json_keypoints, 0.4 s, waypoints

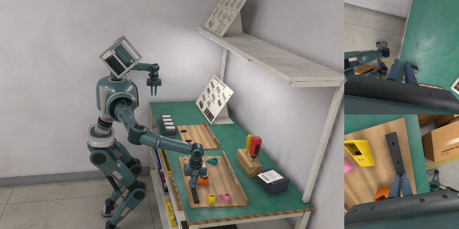R 386 -623 41, 0 0 -100, -100 10 0, 8. L 318 329 181, 0 0 -100, 100 -3 0, 16. Base. Camera -18 -1766 997, 21 88 -42, 98 -21 5
{"right": {"points": [385.8, -622.9, 160.6, 399.4, -624.4, 40.6, 371.8, -621.7, 40.6]}, "left": {"points": [318.2, 329.8, 300.9, 336.1, 328.8, 180.9, 300.3, 329.8, 180.9]}, "base": [0.0, 0.0, 0.000]}

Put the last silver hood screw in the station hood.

{"right": {"points": [385.5, -622.8, 248.8, 397.8, -624.2, 128.8, 372.9, -621.7, 128.8]}, "base": [-0.1, -0.1, 0.000]}
